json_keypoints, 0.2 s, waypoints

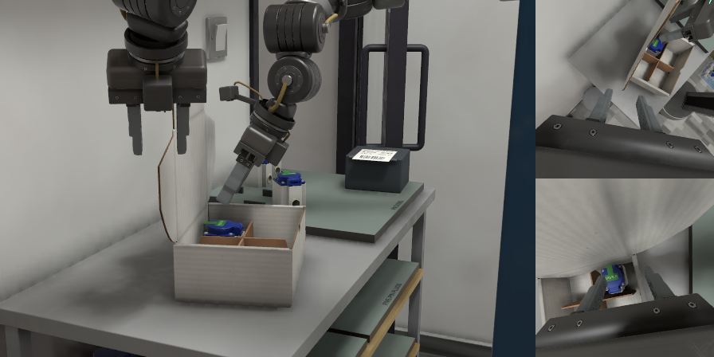R 642 -70 115, 50 -7 -87, -15 -99 -1, 65. L 713 192 246, 7 -43 -90, -99 -15 -1, 42. Base. Camera 573 1090 424, 1 -97 -24, -100 -1 0
{"right": {"points": [582.0, -61.6, 219.2, 648.0, -27.6, 115.7, 635.1, -112.1, 115.0]}, "left": {"points": [704.0, 244.4, 353.7, 681.7, 187.7, 245.8, 743.4, 196.8, 246.3]}, "base": [0.0, 0.0, 0.000]}

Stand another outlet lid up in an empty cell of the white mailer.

{"right": {"points": [576.1, -112.7, 222.0, 644.2, -77.5, 118.5, 626.0, -169.5, 117.8]}, "left": {"points": [704.3, 243.7, 353.7, 682.0, 187.1, 245.7, 743.7, 196.1, 246.2]}}
